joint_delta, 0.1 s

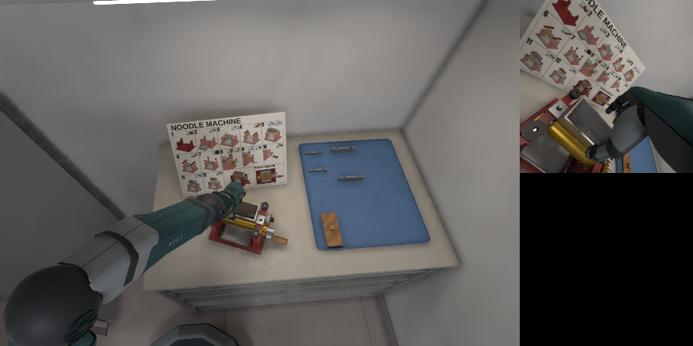R joints 63 27 109 5 -15, 327 -517 189, -12 -12 -99, 63 -78 2, 47, tips 15 4 124, 15 89 125, 6 44 74. Torso joints 657. Base. Camera -35 -354 1012, 44 -30 -85, -56 -83 0

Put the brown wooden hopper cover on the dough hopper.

R513496482519541482t500513501i500488500m500500500 B500500500
